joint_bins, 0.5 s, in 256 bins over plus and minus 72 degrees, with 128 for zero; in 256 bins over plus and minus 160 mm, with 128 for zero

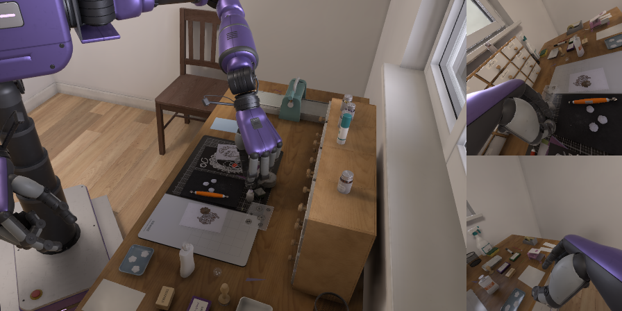R joints 88 16 -114 128 -164 90 -7, 619 76 921, 36 64 -68, 85 -52 -4, 37, tips 27 38 218, 26 126 219, 11 76 130, -17 70 116, -37 68 104. L joints 92 102 -116 120 56 -33 32, 533 702 811, 0 0 -100, -100 5 0, 18, tips 26 -60 217, 42 -104 220, 11 -105 219, -17 -70 113, -38 -68 102. Torso joints 479. Camera 1391 147 1684, -69 39 -61, 47 88 4

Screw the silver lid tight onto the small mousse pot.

128 128 128 128 128 128 128 56 128 128 128 128 128 128 128 128 128 128 128 128 128 128 128 138 124 117 137 92 97 198 26 128 127 128 128 129 128 128 128 128 128 128 129 128 128 129 128
